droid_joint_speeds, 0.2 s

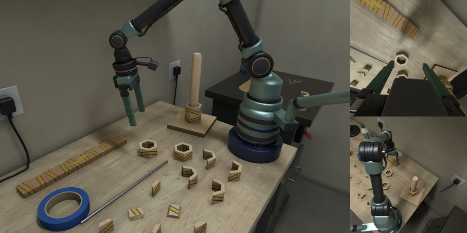R joints 6 26 101 63 12, 387 -41 123, -18 2 -98, -31 -95 4, 80. Camera 380 682 494, -14 -88 -46, -99 14 3

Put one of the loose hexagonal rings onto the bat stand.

[-0.19, 0.30, 0.08, -0.25, 0.37, 0.00]
